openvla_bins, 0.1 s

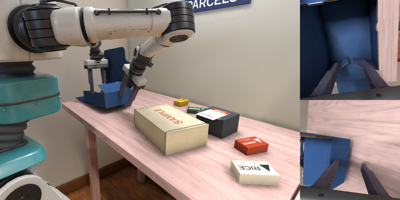R -125 -5 916, -37 71 60, 58 68 -46, 66. L -306 -70 1096, -1 96 29, -72 20 -66, 66. Base. Camera 1110, 1 -96 -27

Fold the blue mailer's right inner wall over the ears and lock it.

131 132 127 128 128 128 133 128 128 128 128 128 128 132 128 128 128
